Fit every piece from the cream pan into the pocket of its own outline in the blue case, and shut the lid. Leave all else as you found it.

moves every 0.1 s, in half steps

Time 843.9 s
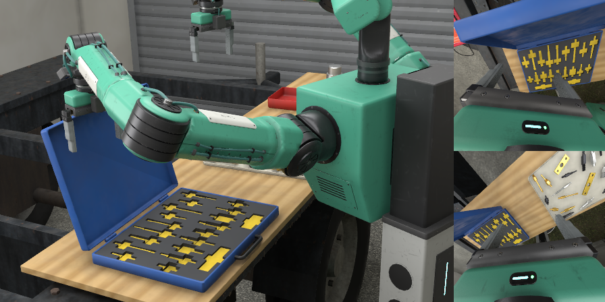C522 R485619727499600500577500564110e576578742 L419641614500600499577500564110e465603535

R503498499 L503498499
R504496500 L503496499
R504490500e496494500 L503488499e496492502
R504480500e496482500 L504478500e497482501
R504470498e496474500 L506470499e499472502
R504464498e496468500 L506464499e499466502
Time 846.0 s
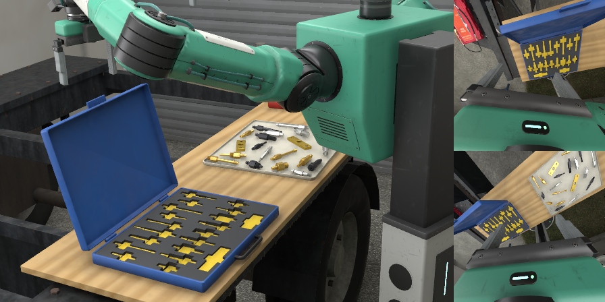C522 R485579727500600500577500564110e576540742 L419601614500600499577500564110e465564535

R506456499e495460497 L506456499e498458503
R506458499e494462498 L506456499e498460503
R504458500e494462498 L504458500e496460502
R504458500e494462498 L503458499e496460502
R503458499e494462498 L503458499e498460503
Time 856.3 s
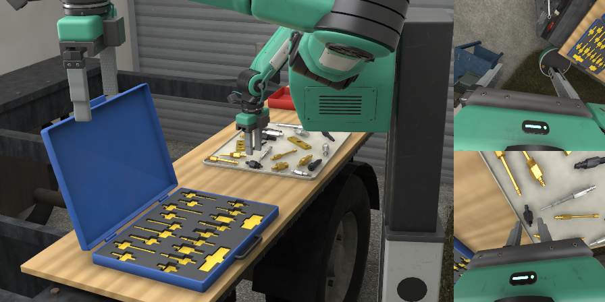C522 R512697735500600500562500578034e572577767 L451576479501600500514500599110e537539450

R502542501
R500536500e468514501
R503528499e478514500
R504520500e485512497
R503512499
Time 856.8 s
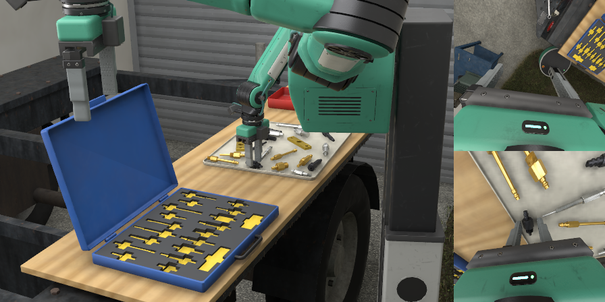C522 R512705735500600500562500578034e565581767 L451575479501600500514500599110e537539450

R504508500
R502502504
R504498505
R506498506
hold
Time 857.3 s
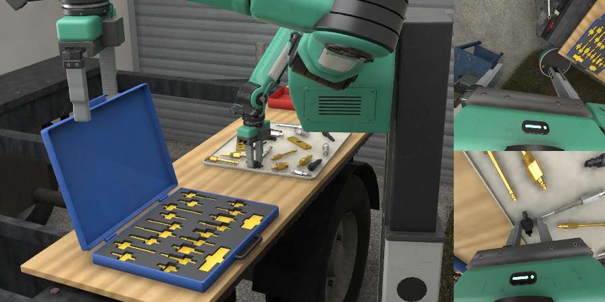C522 R513706736500600500562500578034e565581767 L451576479501600500514500599110e537539450

R503500499
hold
hold
R501498498500502500466
hold
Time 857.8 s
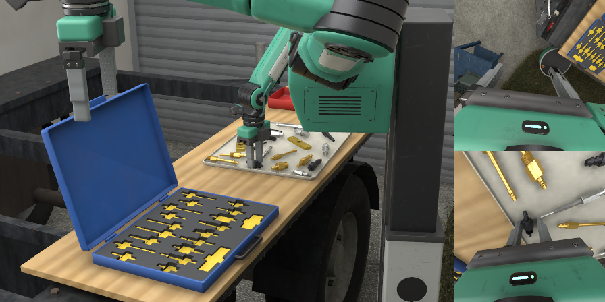C522 R513706736500600500563500578024e565581767 L451576479501600500514500599110e537539450

hold
hold
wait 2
R502486501
R502470501
R500454496500498500500
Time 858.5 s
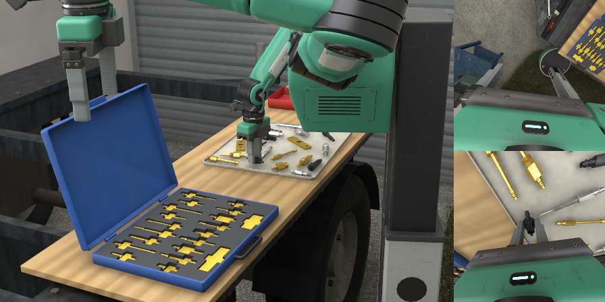C522 R513702736500600500563500578023e567580767 L450576479501600500514500599110e537539450

R500444486500496500500
R496448462500496500500
R489458436500494500500
R483476415500492500500
R483492405500492500500
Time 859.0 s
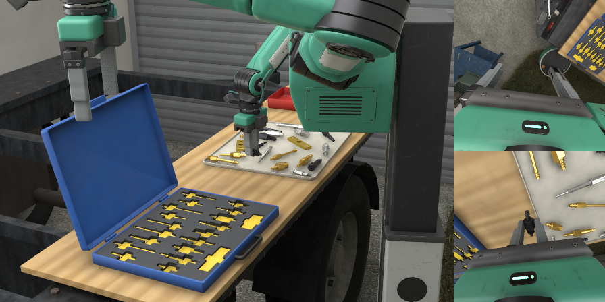C522 R510692720500600500558500582023e568579767 L451576479501600500514500599110e537539450

R481498404500494500500
R484498404500494500500
R485498402500494500500e403532492
R485498402499494502500
R482498403499492502500
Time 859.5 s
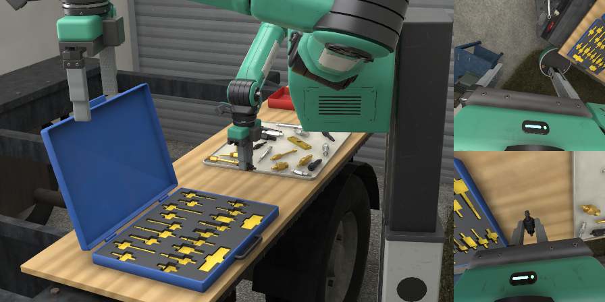C522 R505692696500600500554500584023e543588765 L451575479501600500514500599110e537539450

R483500401498492499500
R483500405498494499500
R484498411500494500500e402542453
R487500420499494502500e413536451
R491504432499494502500
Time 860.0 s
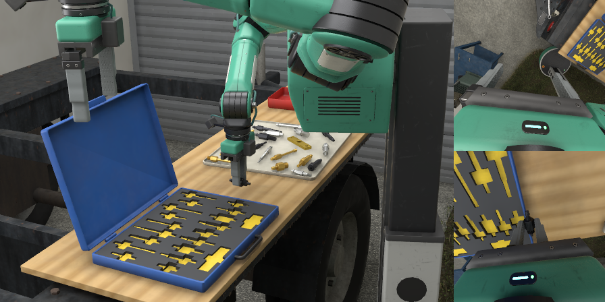C522 R500692668500600500547500588023e516600754 L450576479501600500514500599110e537539450

R494510446
R494516461500498500500
R495518478
R501516491
R503510499
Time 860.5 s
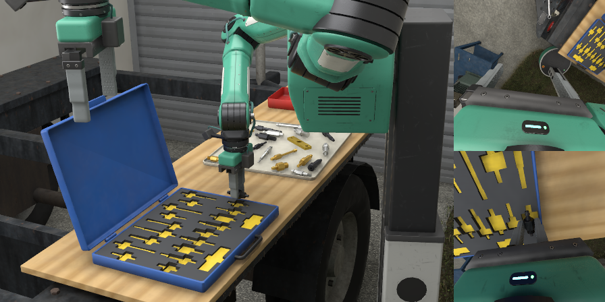C522 R498697660500600500546500589023e507607746 L450576479501600500514500599110e537539450

R502502501
hold
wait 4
R502500504
hold
R503498502
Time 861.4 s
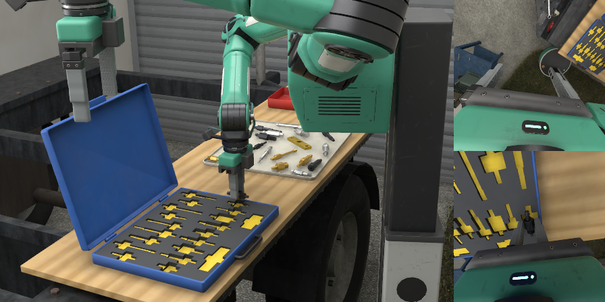C522 R498697661500600500546500589023e507608746 L450576479501600500514500599110e537539450

hold
hold
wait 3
R502506504
R502512504
R502514504501500503500
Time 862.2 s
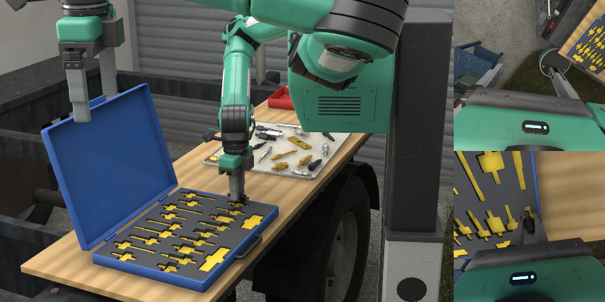C522 R498698661500600500546500589023e508608746 L450576479501600500514500599110e537539450

R501512503
R502508501
R502504501
R502504501
R502506501
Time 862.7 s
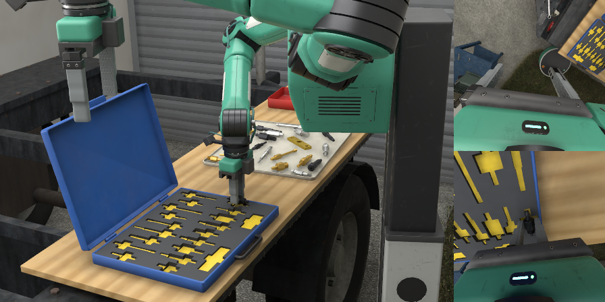C522 R498701661499600500546500589023e508610746 L450576479501600500514500599110e537539450

R502506501
R503504502
R503502502
hold
hold
R502500501500500500510
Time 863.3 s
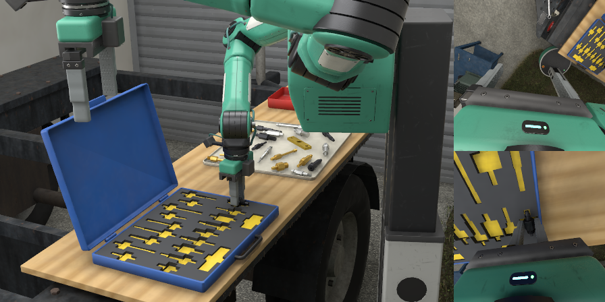C522 R498702661499600500546500589023e508610745 L451576479501600500514500599110e537539450

R502500501500500500505
hold
hold
hold
hold
R503484502
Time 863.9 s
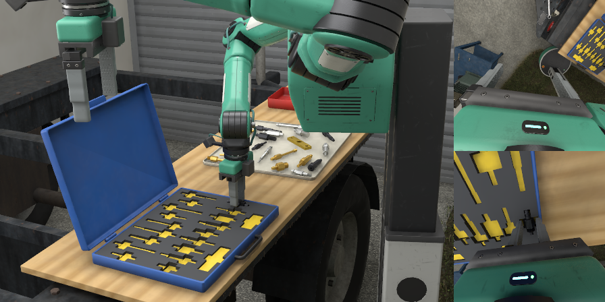C522 R498702661499600500546500589028e508610745 L451576479501600500514500599110e537539450

R503466507500498500505
R502456523500496500500
R502454544500496500500
R503468573500494500500
R504486598500492500500e576436556
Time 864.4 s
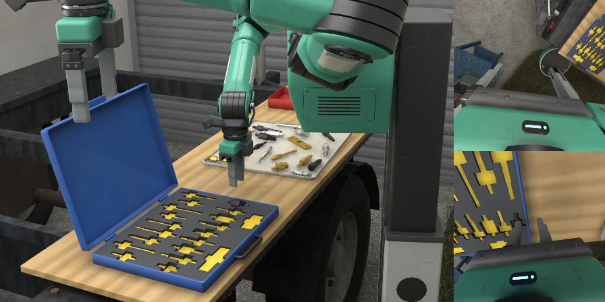C522 R498692671499600501543500590033e516600754 L450576479501600500514500599110e537539450

R504496608500492500500e586440551
R503498609500492500500
R503500609500490500500
R503500609500490500500
R502500611501492498500
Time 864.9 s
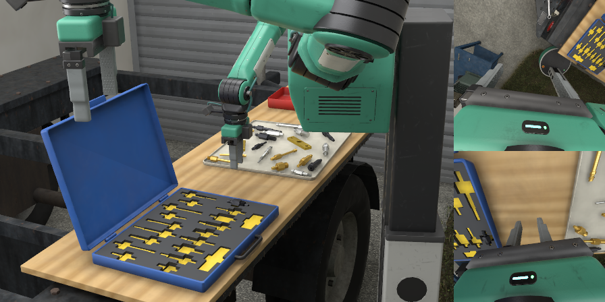C522 R498692704499600500534500594033e543586765 L451576479501600500514500599110e537539450

R502498611501492498500
R503500609500490500500
R503500609500490500500
R503500606500492500500
R502498604500492500500
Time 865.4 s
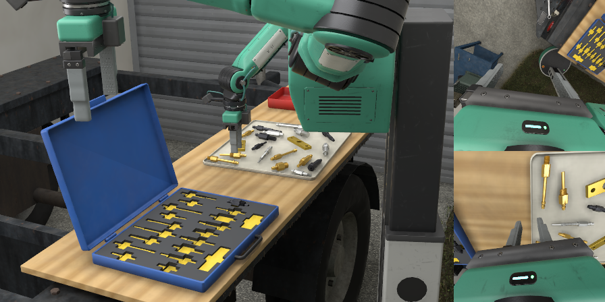C522 R499692731500600500527501596033e563580767 L451576479501600500514500599110e537539450

R502500596502492501500
R503502583502492501500
R503506569501494498500
R501512553501496498500
R501516532502496501500
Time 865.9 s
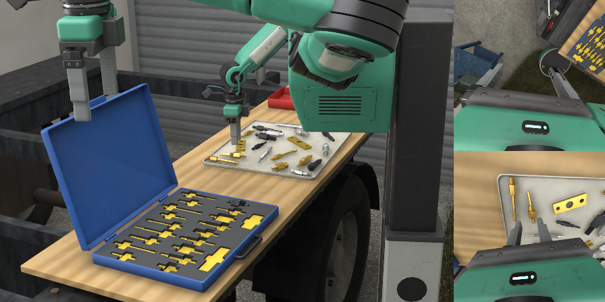C522 R499694754500600500521500598033e568578767 L451576479501600500514500599110e537539450

R502516516
R501510506
R502502501500500500500
hold
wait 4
R502498497
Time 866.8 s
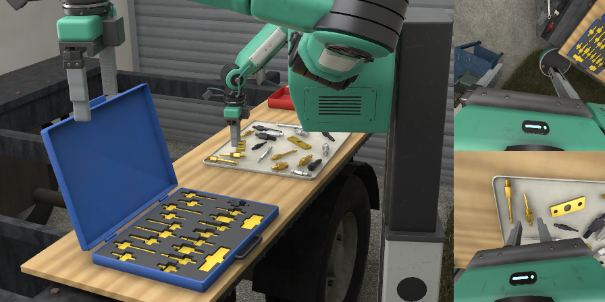C522 R499696755500600500520500598033e567579767 L451576479501600500514500599110e537539450

hold
hold
hold
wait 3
R504516500
R504534500
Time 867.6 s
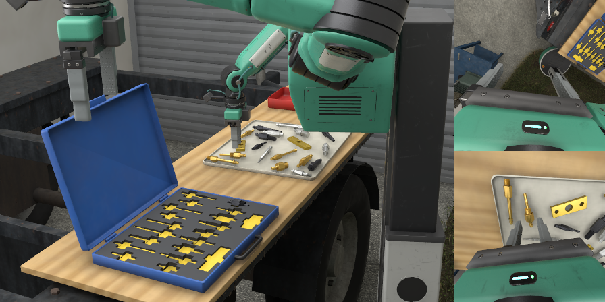C522 R499699755500600500520500598033e566579767 L451576479501600500514500599110e537539450

R504538500
R502534501
R503526499
R503516499
R503508499
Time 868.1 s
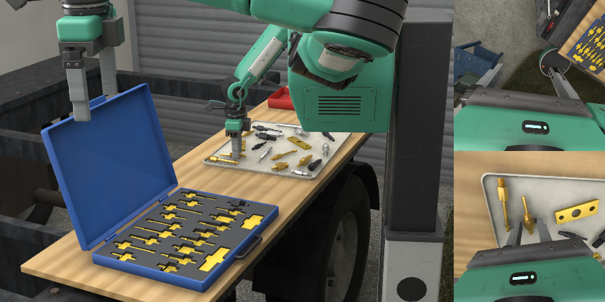C522 R499706755500600500520500598033e560582767 L451576479501600500514500599110e537539450

hold
hold
R502498501500500500467
hold
hold
R501498498
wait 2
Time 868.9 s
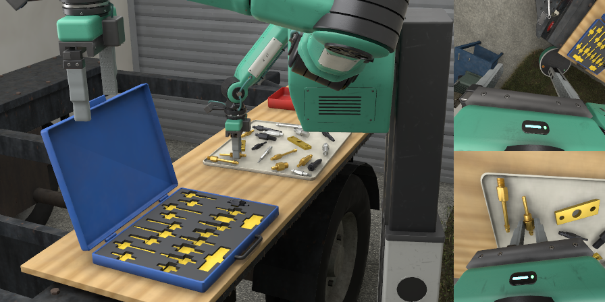C522 R499706755500600500520500598022e560582767 L451576479501600500514500599110e537539450

hold
R503484499
R501468498
R503452492
R501444479500502500500
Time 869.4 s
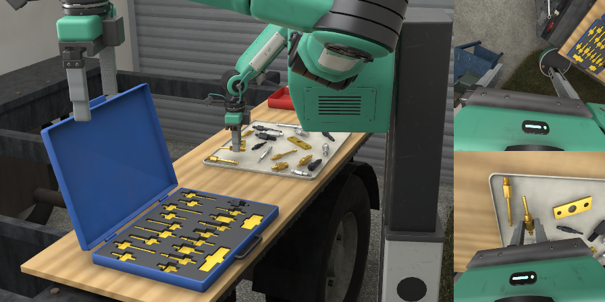C522 R499700754500600500520500598022e564580767 L451575479501600500514500599110e537539450

R500452452500506500500
R499466423500508500500
R497482405500508500500
R499494399500506500500
R499498395500506500500e451512502
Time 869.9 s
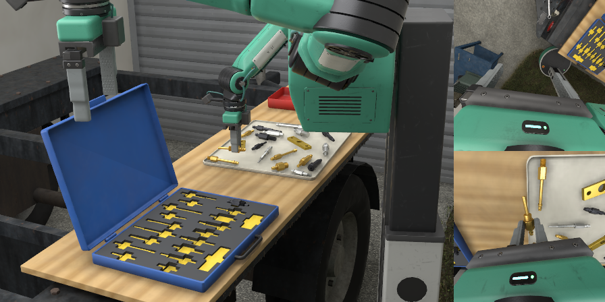C522 R499693734500600501526499597022e563580767 L451576479501600500514500599110e537539450

R499498395497508501500e442516498
R500498397497508501500e438520496
R501500398500508500500e431526493
R500498397500508500500
R499498395500508500500
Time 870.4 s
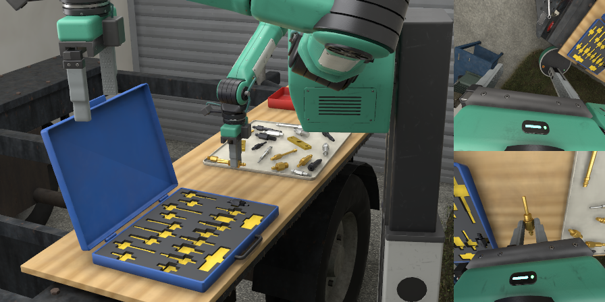C522 R498693705500600500533500594022e545586766 L451576479501600500514500599110e537539450

R500498397498508499500
R500498397498506499500
R498498396500506500500e405546460
R500498397499508502500e406544454
R500498400499508502500
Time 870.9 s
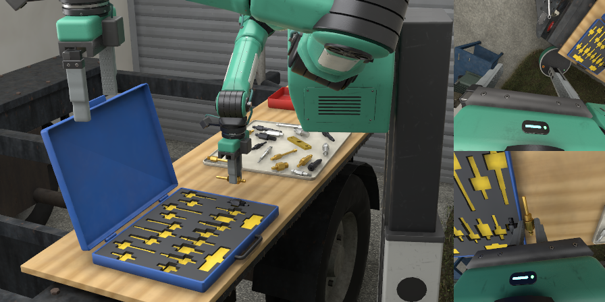C522 R497693676500600500540500592022e521598756 L450576479501600500514500599110e537539450

R500500405500508500500
R500500412498506499500
R501502425497504501500
R502510442499504502500
R501516458500504500500
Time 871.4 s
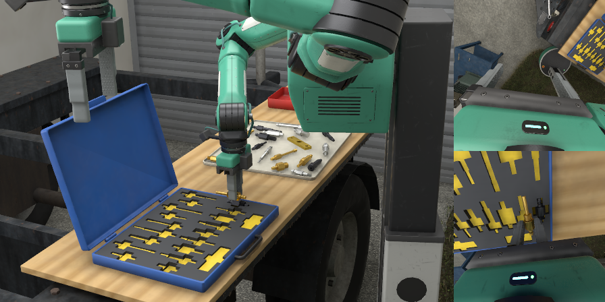C522 R497695652500600500545500589022e503611742 L450576479501600500514500599110e537539450

R500518474
R502518489
R503512499
hold
hold
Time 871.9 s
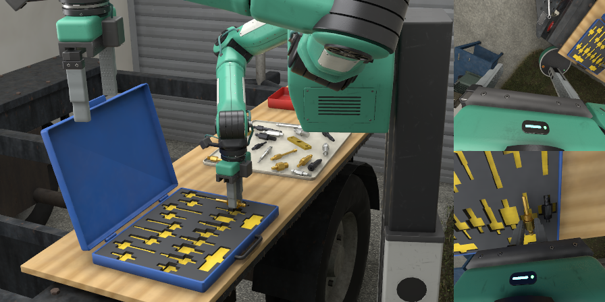C522 R497698649500600500546500589022e501615738 L451576479501600500514500599110e537539450

hold
hold
hold
hold
R502498504
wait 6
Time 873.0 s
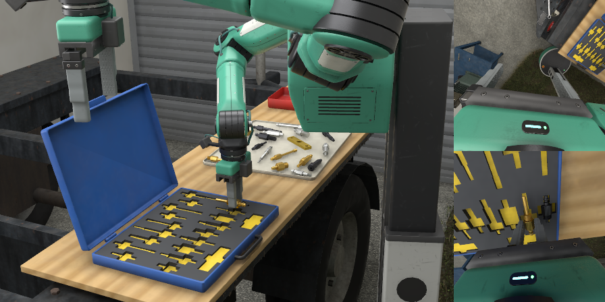C522 R497698650500600500546500589022e501615738 L450576479501600500514500599110e537539450

R502508501501500503500
R500516500
R502512501
R502506501
R502506501
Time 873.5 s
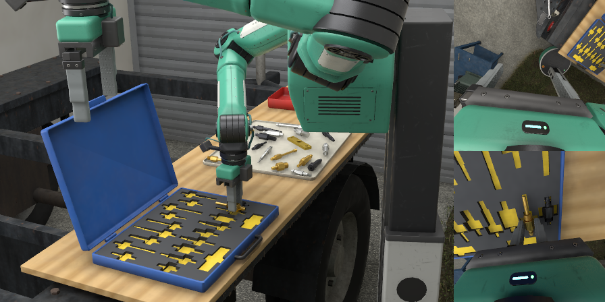C522 R496701650499600500546500589022e502616737 L450576479501600500514500599110e537539450

R502506501
R503506502
R503506502
hold
R502500501
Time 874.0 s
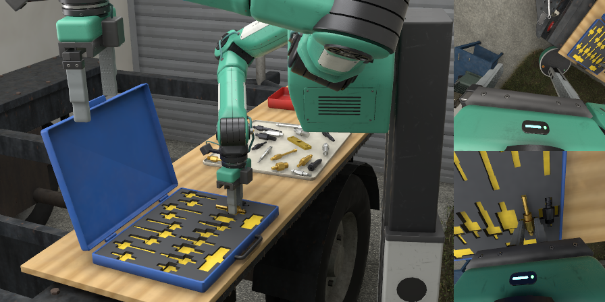C522 R496703650499600500546500589022e502617737 L450576479501600500514500599110e537539450

hold
hold
R502498501500500500510
R502498501500500500504
hold
hold
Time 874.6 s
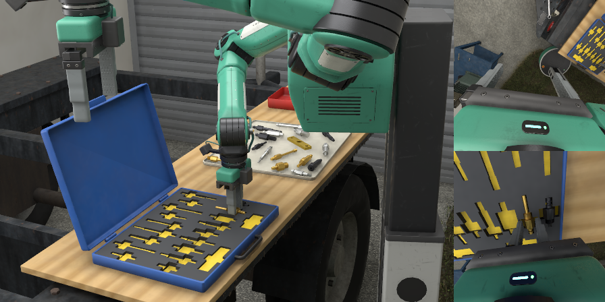C522 R496703650499600500546500589026e502617737 L450576479501600500514500599110e537539450

hold
hold
R502484504
R501468506
R500456519502500501503
R497454538
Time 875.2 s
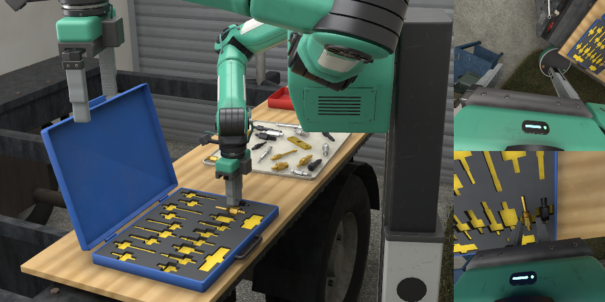C522 R496697651499600501546500589029e502614739 L450576479501600500514500599110e537539450

R493466567e535444553
R490482589499498502500
R489494602
R487498608
R485500607
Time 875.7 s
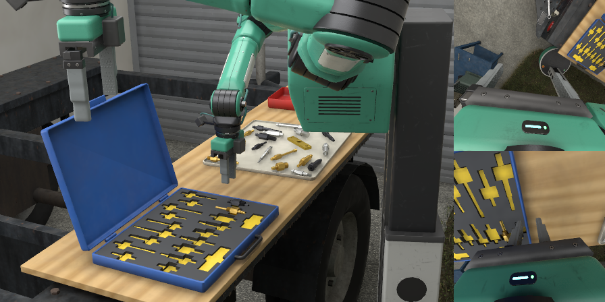C522 R493692675498600500545501589029e519599756 L451576479501600500514500599110e537539450

R485500607502498501500
R487500606
R487498606
R487498606500498500500e559462519
R485500605
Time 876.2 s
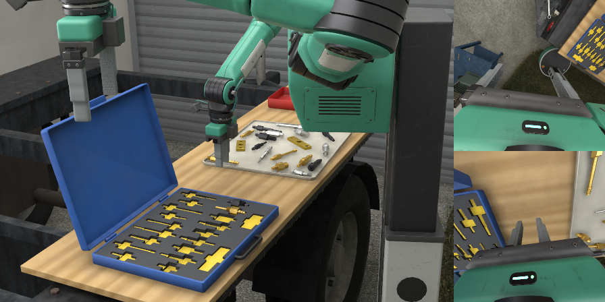C522 R488692704498600500543501590029e540587765 L451576479501600500514500599110e537539450

R484500609502498501500
R485498607
R487498606
R487500601
R489500591502498501500
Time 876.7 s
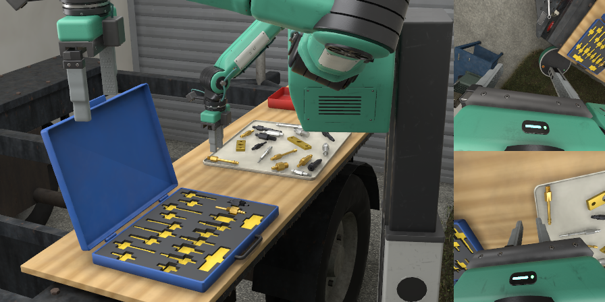C522 R483692736497600501542500591029e552582767 L451576479501600500514500599110e537539450

R489502579
R492510564
R496514547
R499516528
R499516513
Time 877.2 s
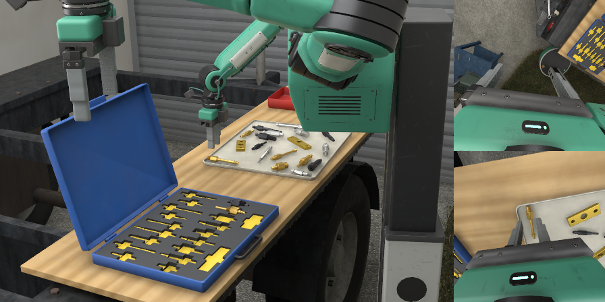C522 R481695750497600501542500591029e554582767 L451576479501600500514500599110e537539450

R500510504
hold
hold
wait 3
R501500498
R502500497
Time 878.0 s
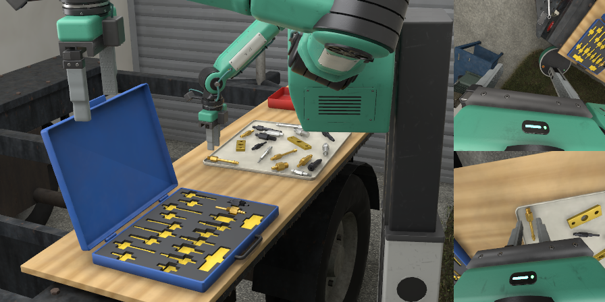C522 R481697750497600501542500591029e553583767 L451576479501600500514500599110e537539450

hold
R503498499
hold
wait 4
R502516501
R502532501e473508497
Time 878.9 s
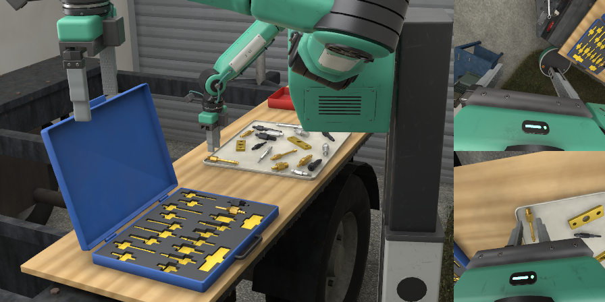C522 R481699750497600501542500591029e552583767 L451575479501600500514500599110e537539450

R502536501
R500532500
R503526499
R502516501
R503508499
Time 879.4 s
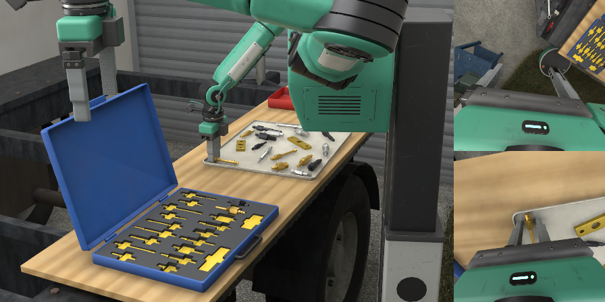C522 R481707750497600501542500591029e547586766 L451576479501600500514500599110e537539450

hold
hold
R502498501500500500471
hold
hold
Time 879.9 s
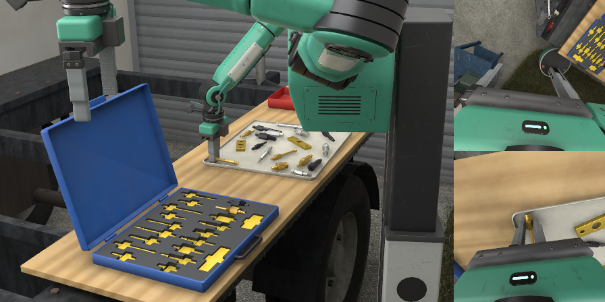C522 R481707750497600501542500591017e546586766 L451576479501600500514500599110e537539450

hold
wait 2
R501482498
R501468498
R501462498500508500500
R502460494499518502500
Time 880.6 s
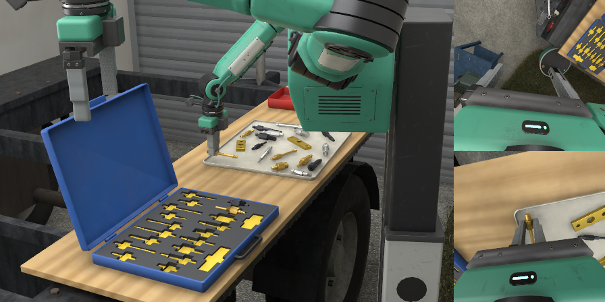C522 R481700750497600502546500589017e549584766 L451576479501600500514500599110e537539450

R501460487500526500500
R501464477500530500500
R497470465500534500500
R495480456500536500500
R495490452500538500500
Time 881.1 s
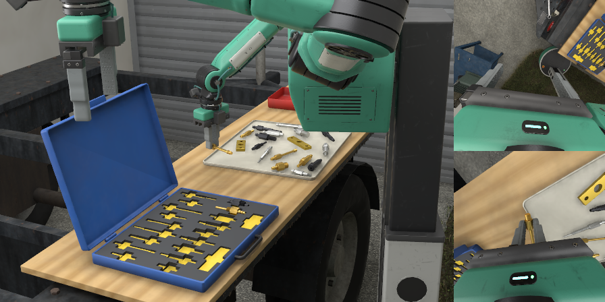C522 R480693741497600502571500570017e552583767 L451576479501600500514500599110e537539450

R495496452498536499500
R497498450498536499500e469502497
R497500450500536500500e469502497
R495498452500536500500
R497498450500536500500
